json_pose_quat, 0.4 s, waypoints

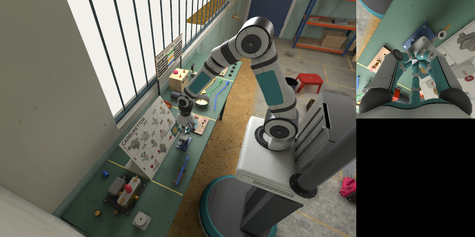R 480 -22 105, -1 0 -100, 99 -16 -1, 17, tips 0 -16 147, 16 -5 147, 10 13 146, -10 14 147, -16 -5 147. Base. Camera 236 612 935, 28 -62 -73, -91 -40 -1
{"arm": {"position": [0.480, -0.022, 0.105], "rotation": [0.004, -0.762, -0.647, 0.002], "gripper": 0.017, "thumb": [0.000, -0.016, 0.147], "index": [0.016, -0.005, 0.147], "middle": [0.010, 0.013, 0.146], "ring": [-0.010, 0.014, 0.147], "little": [-0.016, -0.005, 0.147]}, "base": [0.000, 0.000, 0.000]}

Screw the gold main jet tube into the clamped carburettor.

{"arm": {"position": [0.472, -0.052, 0.125], "rotation": [0.000, -0.754, -0.657, 0.000], "gripper": 0.024, "thumb": [0.000, -0.020, 0.147], "index": [0.018, -0.006, 0.147], "middle": [0.012, 0.016, 0.146], "ring": [-0.012, 0.017, 0.147], "little": [-0.019, -0.006, 0.147]}}
